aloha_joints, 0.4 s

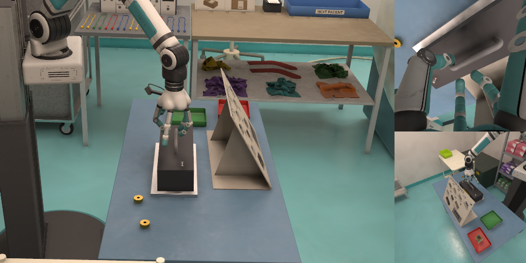R joints 46 36 97 2 47 -43, 454 -397 987, 1 2 -100, 100 -7 1, 38, tips 0 -27 146, 110 -36 132, 16 22 146, -16 22 146, -113 -37 129. Torso joints 760. Base. Camera 204 -1991 1802, 18 87 -45, 98 -18 4
[0.803, 0.630, 1.701, 0.034, 0.814, -0.753, 0.24, 0.000, -0.027, 0.146, 0.110, -0.036, 0.132, 0.016, 0.022, 0.146, -0.016, 0.022, 0.146, -0.113, -0.037, 0.129, 0.760, 0.000, 0.000, 0.000]

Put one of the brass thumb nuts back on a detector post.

[0.961, 0.739, 1.505, 0.021, 0.903, -1.049, 0.24, 0.000, -0.027, 0.146, 0.113, -0.036, 0.129, 0.016, 0.022, 0.146, -0.016, 0.022, 0.146, -0.113, -0.037, 0.129, 0.760, 0.000, 0.000, 0.000]
